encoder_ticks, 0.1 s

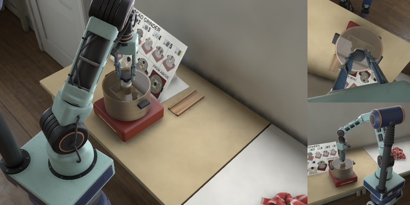R joints 22 29 47 111 -25 53 10, 446 123 253, -3 0 -100, -47 89 1, 41. Torso joints 448. Base. Camera -314 -543 1160, 56 39 -73, 58 -82 0
2293,2375,2581,3314,1760,2649,2166,41,448,0,0,2048

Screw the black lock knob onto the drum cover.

2223,2347,2500,3320,1794,2626,2446,32,447,0,0,2048
